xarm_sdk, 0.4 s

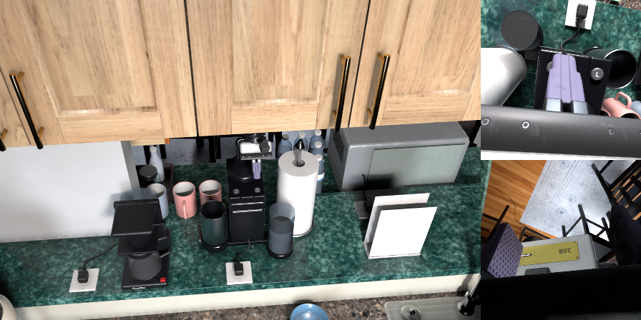R 297 -92 403, 0 0 -100, 0 -100 0, 94. L 569 674 309, 36 41 -84, 75 -66 1, 0. Base. Camera 1352 1396 1294, -53 -54 -66, -70 71 -2
right.set_servo_cartesian([296.8, -92.0, 402.7, -180.0, 0.0, 0.0])
right.set_gripper_position(850)
left.set_servo_cartesian([568.9, 673.6, 309.4, 179.6, -33.2, 49.1])
left.set_gripper_position(0)
base.move(0.0, 0.0, 0.0)

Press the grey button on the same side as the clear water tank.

right.set_servo_cartesian([296.8, -92.1, 402.7, -180.0, 0.0, 0.0])
left.set_servo_cartesian([572.4, 682.0, 264.3, 180.0, -32.0, 48.9])
left.set_gripper_position(3)
